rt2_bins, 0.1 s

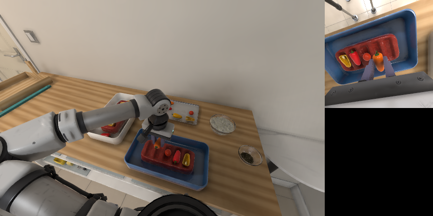R 535 119 81, 0 0 -100, 9 100 0, 25. Base. Head 16 43. Camera 249 22 561, 71 20 -68, 27 -96 0

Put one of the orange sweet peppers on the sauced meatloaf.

0 127 128 126 127 128 129 201 128 128 128 128 128
